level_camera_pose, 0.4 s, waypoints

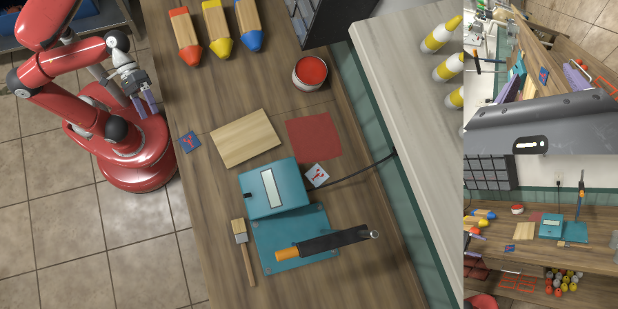R -269 918 352, 38 39 -84, -59 80 11, 86. Camera 1866, -1 97 23, 100 1 0
R433729338538539416441580511086

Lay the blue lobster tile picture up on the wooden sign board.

R441729334536559428482580557086
